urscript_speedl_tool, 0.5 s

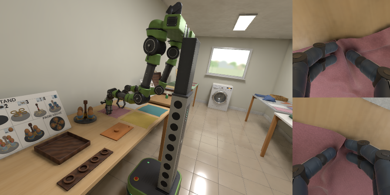R -228 544 1491, 1 100 0, 100 -1 -4, 14, tips 0 -17 145, 12 14 147, -12 14 147. L -320 544 1287, 0 100 -1, -65 1 76, 13, tips 0 16 145, 12 -14 147, -12 -14 147. Base. Camera 1381, 3 26 97, 99 -11 0

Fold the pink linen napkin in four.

speedl(in_tool([-0.003, 0.000, 0.001, 0.00, 0.00, -0.10]), a=5) # right
rq_move(255) # right
set_thumb([0.000, 0.014, 0.001]) # right
set_index([0.000, -0.014, 0.000]) # right
set_middle([0.000, -0.014, 0.000]) # right
speedl(in_tool([-0.003, 0.002, 0.000, -0.01, 0.00, 0.12]), a=5) # left
rq_move(255) # left
set_thumb([0.000, -0.012, 0.000]) # left
set_index([0.000, 0.014, 0.000]) # left
set_middle([0.000, 0.014, 0.000]) # left
set_base([0.000, 0.000, 0.000])
